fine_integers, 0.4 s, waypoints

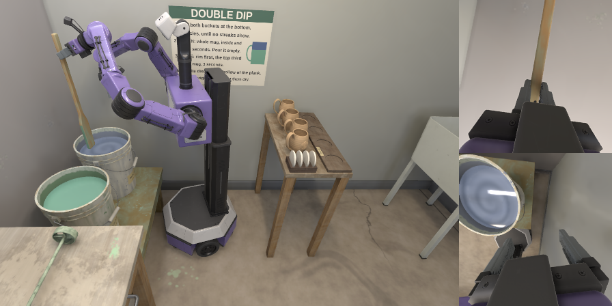R 437 -391 972, 0 0 -100, 0 -100 0, 94. L 548 -66 1287, 80 -39 -45, 44 90 -1, 21. Base. Camera 255 1198 1629, -29 -75 -60, -95 32 5
43735,-39143,97160,31414,-1,-5,9400,54817,-6568,128705,4586,19979,-2906,2123,0,0,0

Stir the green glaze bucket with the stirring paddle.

43729,-39132,97174,31420,-2,3,9400,52049,-16565,128448,7511,19295,-4582,23,0,0,0
